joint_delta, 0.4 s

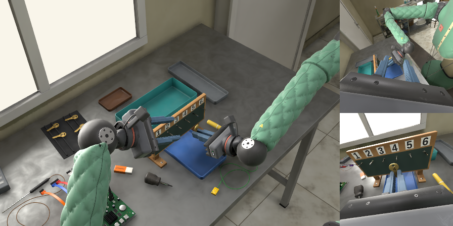R joints 101 11 -105 126 18 -83 -75, 631 234 107, 86 41 -30, 43 -90 1, 7. L joints 125 95 -97 125 153 -68 102, 493 388 336, 12 -91 -39, -89 8 -45, 40. Torso joints 490. Base. Camera -135 668 1093, 64 -28 -71, -41 -91 -1

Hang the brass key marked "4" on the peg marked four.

R493490508477539472506493 L500500500501500500501500 B500500500
